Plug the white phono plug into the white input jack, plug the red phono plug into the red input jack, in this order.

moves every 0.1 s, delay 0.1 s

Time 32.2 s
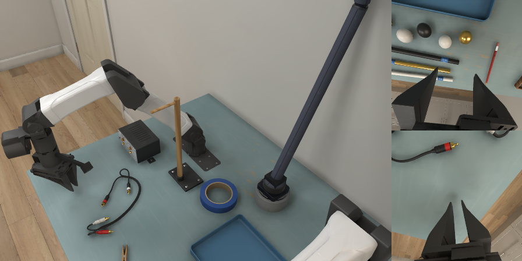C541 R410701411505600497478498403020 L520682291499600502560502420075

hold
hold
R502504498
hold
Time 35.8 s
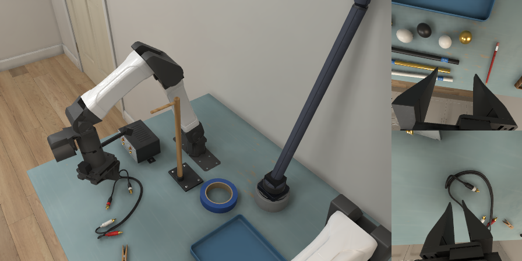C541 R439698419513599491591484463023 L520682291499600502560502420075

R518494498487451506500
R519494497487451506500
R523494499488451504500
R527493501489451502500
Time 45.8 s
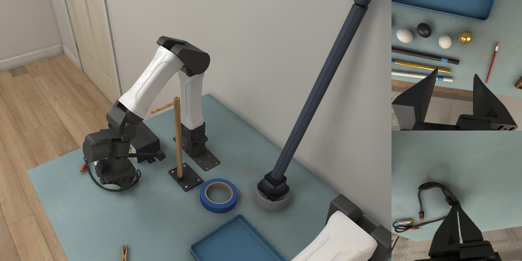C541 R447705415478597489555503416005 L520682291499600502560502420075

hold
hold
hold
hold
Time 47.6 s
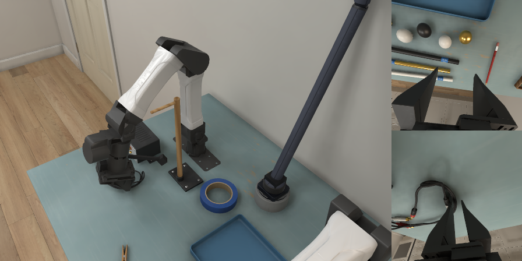C541 R447705416477597493543504410019 L520682291499600502560502420075

R496476498497504500500
R493469500496508499500
R490468503495515498503
R487475509496524494500
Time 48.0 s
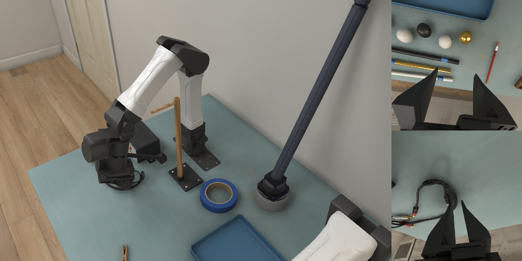C541 R446702416477597493541503409019 L520682291499600502560502420075

R487485515497531490500
R487492519496537488500
R487498521496540486500
R488500522496542486500
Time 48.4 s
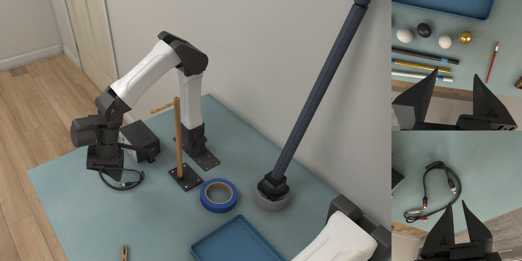C541 R440697420480598495515498401022 L520682291499600502560502420075

R486498521495543486500
R484496518494544488500
R483495519494545488500
R483496521494545488500
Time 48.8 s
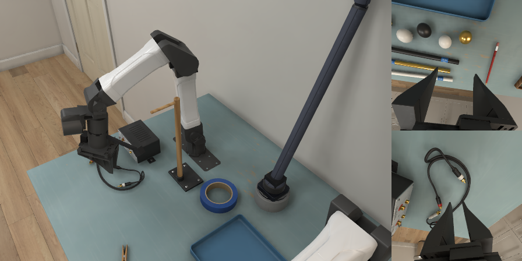C541 R435697427488599498480496402022 L520682291499600502560502420075

R483495523494545488500
R483495525494545488500
R483495526494545488500
R484497526494544488500
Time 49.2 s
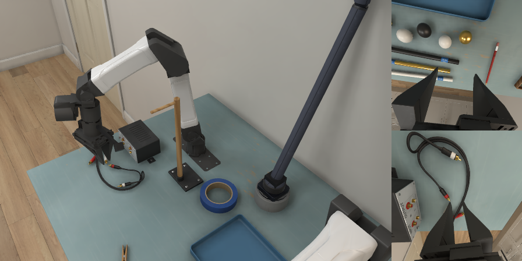C541 R428696437495600497438495422022 L520682291499600502560502420075

R484500524494541489500
R482504519494536492500
R484510514495530494500
R494518507496522494500
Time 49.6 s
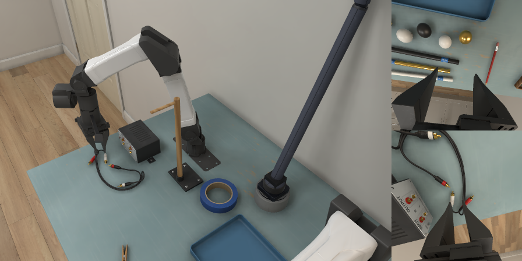C541 R424696444501600494415498447022 L520682291499600502560502420075

R501521502497515493500
R504519499
hold
hold
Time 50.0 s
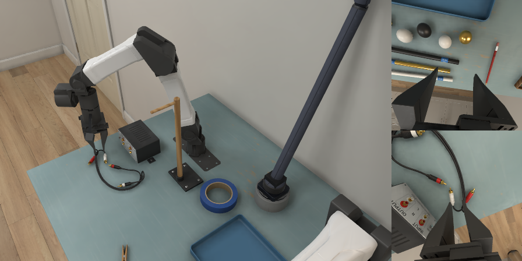C541 R423699447505600492408501462022 L520682291499600502560502420075

hold
hold
R501507500498504500497
R502508501498506502500
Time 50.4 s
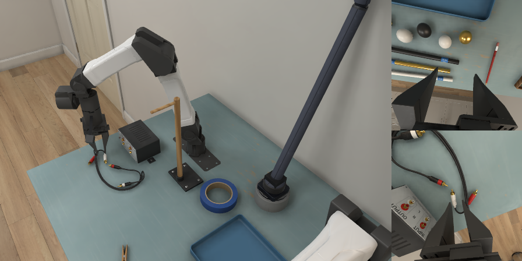C541 R423700447505600492407502463022 L520682291499600502560502420075

R504513502497507502500
R504517502497507502500
R502521502498506502500
R499523501498505502500
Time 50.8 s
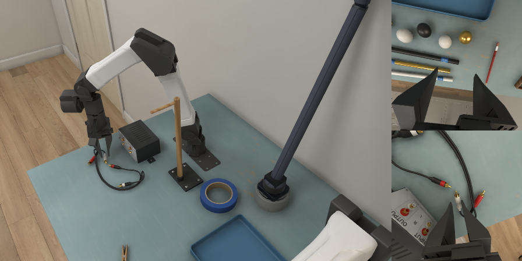C541 R426705448507599491406504467019 L520682291499600502560502420075

R497519500498503501500
R498515500498503500480
hold
hold
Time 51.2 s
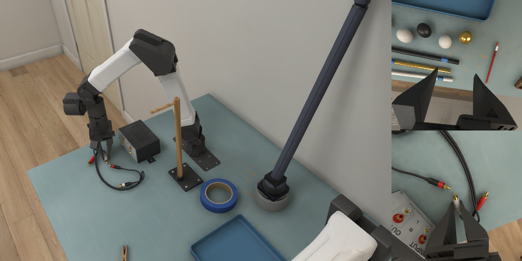C541 R426708448506599490405502468010 L520682291499600502560502420075

hold
hold
hold
hold
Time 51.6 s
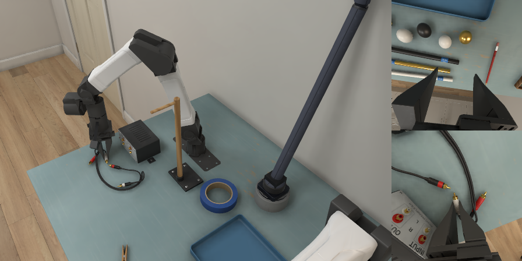C541 R426708448506599490405502468010 L520682291499600502560502420075

hold
R498495500501496501500
R499482502503490502500
R500476502504482503500
R502473503506474503500
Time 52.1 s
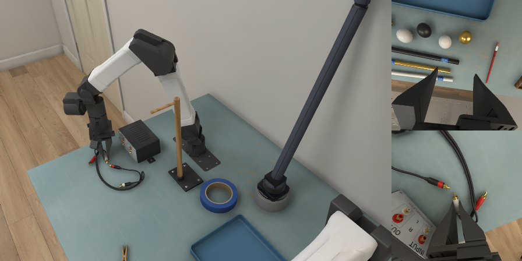C541 R426707448506599491406502467010 L520682291499600502560502420075

R504476502508465503500
R509481502510459503500
R511483503511454502500
R511485505511452501500
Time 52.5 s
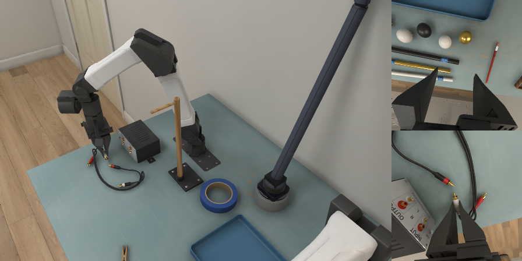C541 R427703447506600498419504441010 L520682291499600502560502420075

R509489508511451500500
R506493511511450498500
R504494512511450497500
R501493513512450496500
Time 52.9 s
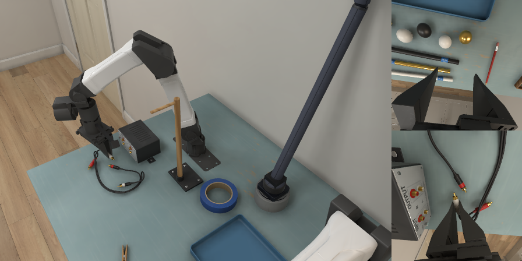C541 R430703447506599509451510413010 L520682291499600502560502420075

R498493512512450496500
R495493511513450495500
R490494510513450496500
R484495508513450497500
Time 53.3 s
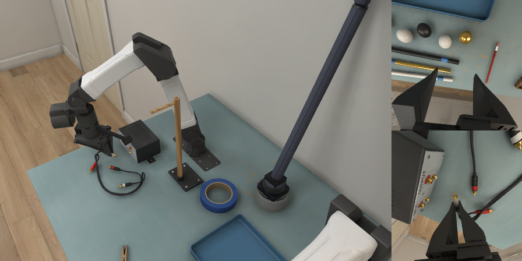C541 R430701448502598520492520402010 L520682291499600502560502420075

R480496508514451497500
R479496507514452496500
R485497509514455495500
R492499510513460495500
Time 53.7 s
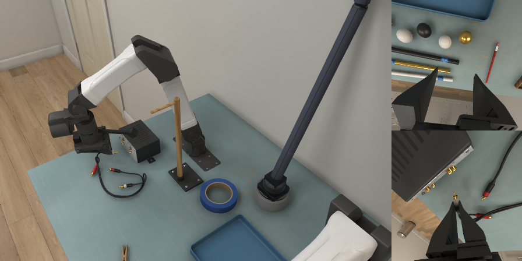C541 R429700449496596528529528409010 L520682291499600502560502420075

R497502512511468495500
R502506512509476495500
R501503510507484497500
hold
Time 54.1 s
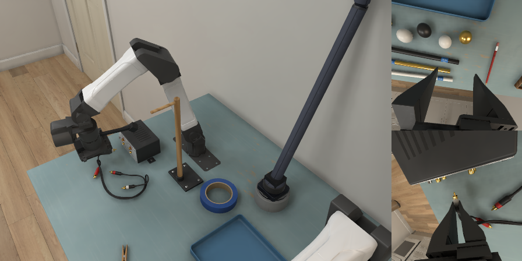C541 R428701452492593535559533427010 L520682291499600502560502420075

hold
hold
hold
hold
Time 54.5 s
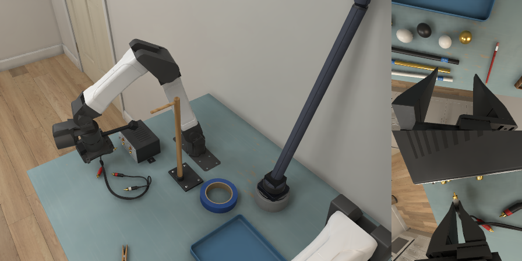C541 R428701452491593537563534430010 L520682291499600502560502420075

R498498501
hold
hold
hold
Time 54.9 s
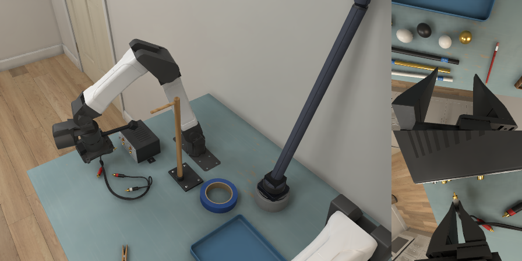C541 R428701453491593537563534430010 L520682291499600502560502420075

R501496506501499502500
R504495511501501503500
R506495514
R507494514501502503500
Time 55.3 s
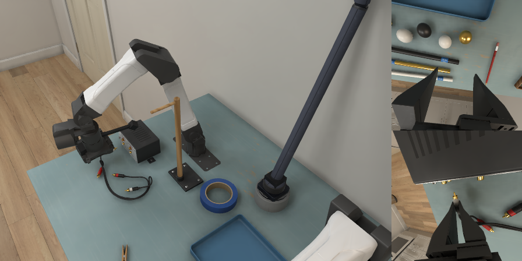C541 R428702453491592537563534430010 L520682291499600502560502420075

R503493512501501503500
R500494508
hold
hold
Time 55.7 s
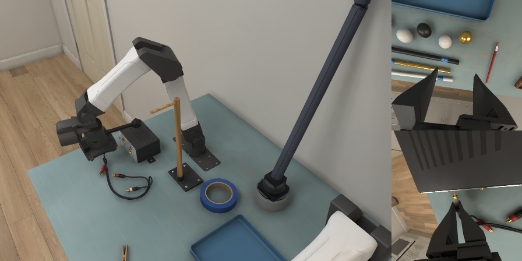C541 R430701456492592537562534429010 L520682291499600502560502420075

hold
hold
hold
hold
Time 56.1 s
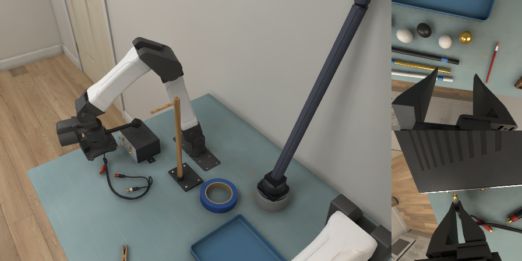C541 R430701456492592537562534429010 L520682291499600502560502420075

hold
hold
hold
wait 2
R500496506
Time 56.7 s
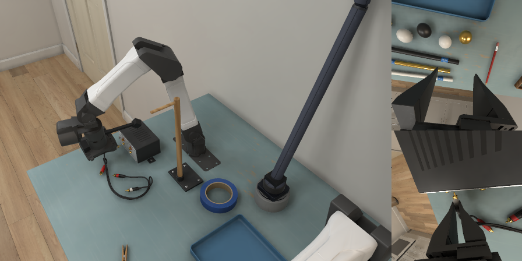C541 R430701456492592537562534429010 L520682291499600502560502420075

R502496507501500502500
R504495508
R504494509
R505494509501501503500
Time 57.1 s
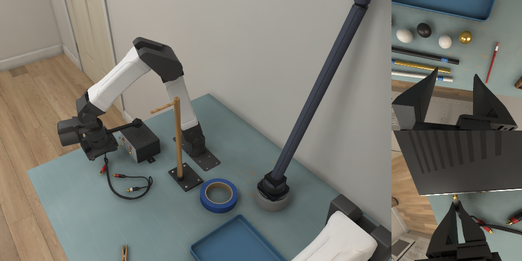C541 R431701456493592538561534429010 L520682291499600502560502420075

R506494510
R506496510501501502500
R507496511
hold
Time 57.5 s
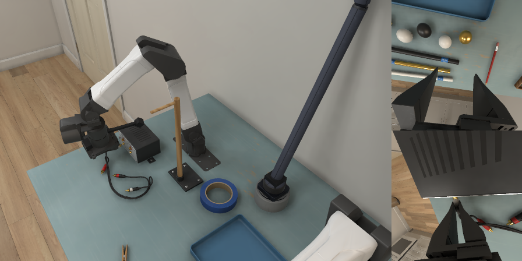C541 R432701457491592537560535428010 L520682291499600502560502420075

R507497510
hold
hold
R534492519508500486500
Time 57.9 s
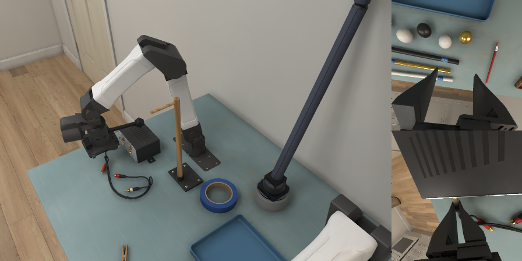C541 R432701457490593537559535427010 L520682291499600502560502420075

R558487529514500473500
R578478538519500463500
R594467547523500453500
R608456554527500445500
R619446560531500437500
R625439564533500432500
R628433566535499430500
R628432567535499429500
R624435565534499432500
R605450556529500444500
R500500500500500500500 L500500500
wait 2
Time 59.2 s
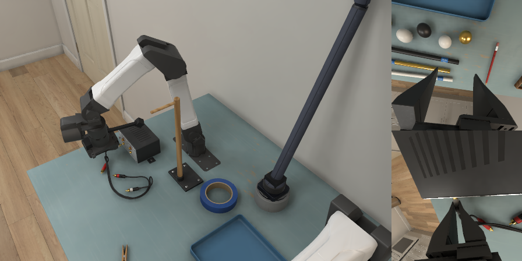C541 R432701458491592537560535428010 L520682291499600502560502420075

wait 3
R504501499501500496500
R501500496501500495500
R499500494502500493500
R498500494502500491500
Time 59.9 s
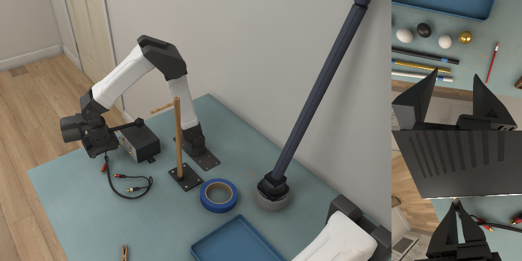C541 R432701457491593537560535428010 L520682291499600502560502420075

R500499495502500492500
R503498497502500493500
hold
hold
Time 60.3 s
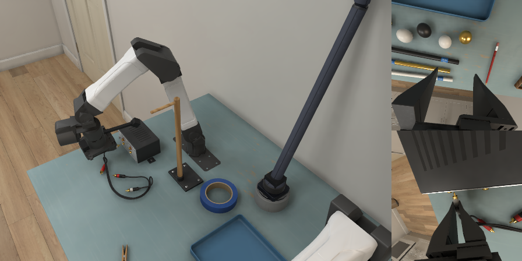C541 R431701456495592538562533429010 L520682291499600502560502420075

hold
hold
R501500497
hold
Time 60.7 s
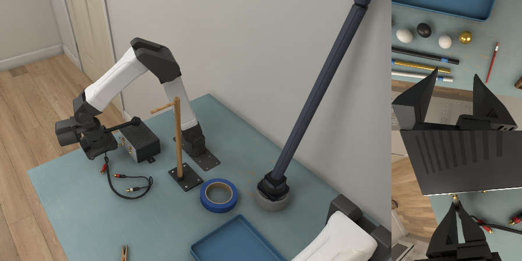C541 R432701457497592539563532429010 L520682291499600502560502420075

R501500497
R507500500500501497500
R513500503
R515500506501502496500
R517500508501503496500
R517499508
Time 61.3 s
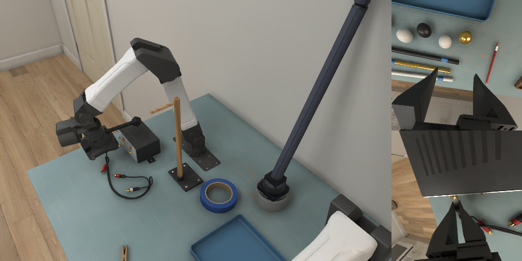C541 R433701457498592540563532429010 L520682291499600502560502420075

R516499507
hold
hold
hold
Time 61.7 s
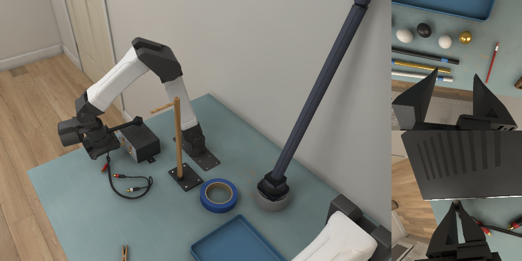C541 R434701458498592540562532429010 L520682291499600502560502420075

R535494516504501487500
R556488527508500478500
R574479537513500468500
R591469547518500457500
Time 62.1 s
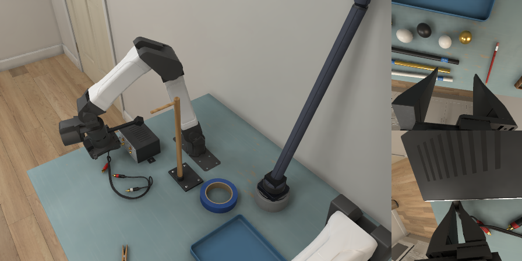C541 R434701458496592539562533429010 L520682291499600502560502420075

R604458554523501447500
R615447559526501440500
R618439562528502436500
R620435564530501435500
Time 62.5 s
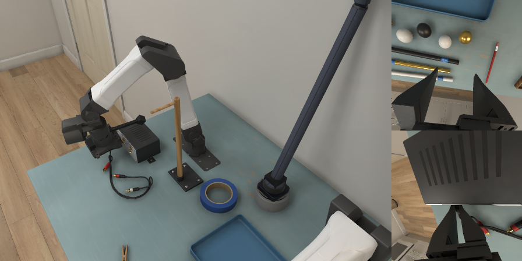C541 R437701459499592539564531429010 L520682291499600502560502420075

R620434564530501434500
R616437562529501436500
R598452552524501448500
R575470539518501462500
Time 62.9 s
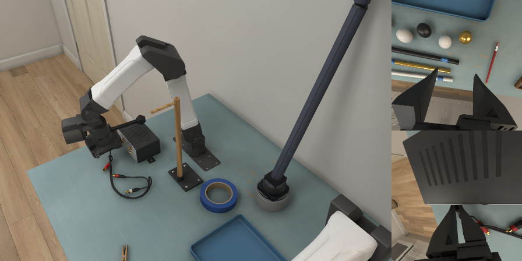C541 R437701460499592539563531429010 L520682291499600502560502420075

R546484523511500478500
R518495507504500492500
R500499497499500500500
R490502491497500505500
R488502489496500506500
R490502491496500505500
R498501496498501502500
R506500501500501498500
R508500502500501497500
R508500502
hold
hold
R507500501500500498510
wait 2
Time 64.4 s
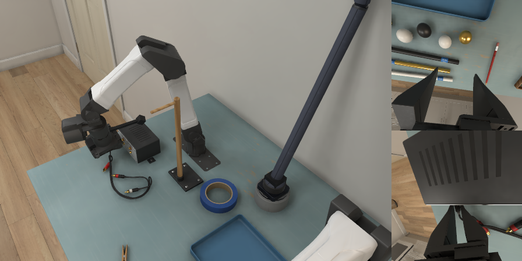C541 R435701459496592539563532429020 L520682291499600502560502420075

hold
R505498498499501498500
R503493494499502497500
R501489490498506497500
R498484487498512499500
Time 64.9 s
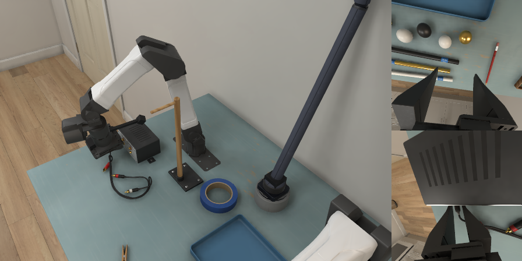C541 R436700459498592539563531429020 L520682291499600502560502420075

R497485484497519502500
R501490484497528504500
R508495484497535505500
R512498483497541505500
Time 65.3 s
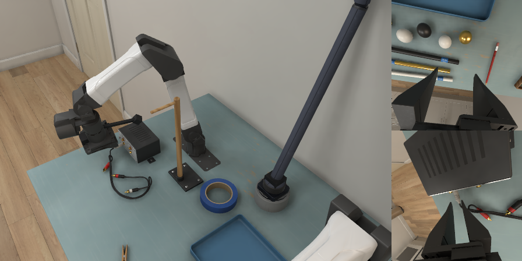C541 R433696455499593536547533418020 L520682291499600502560502420075

R511500481497544507500
R509500481497547508500
R506501481498548508500
R503500480498549508500
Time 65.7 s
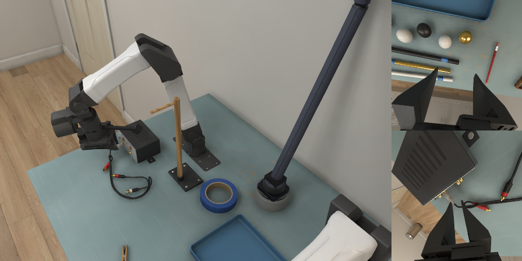C541 R435695451503594534516533407020 L520682291499600502560502420075

R501501479499549508500
R500501479499549507500
R499501479500549507500
R498501479500550506500
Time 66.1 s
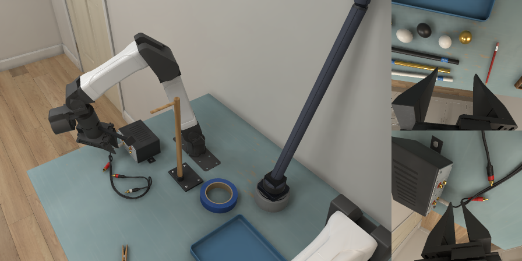C541 R435695446508595530470531410020 L520682291499600502560502420075

R496502480501550506500
R494501481501550506500
R492501482502550505500
R490500483502550505500
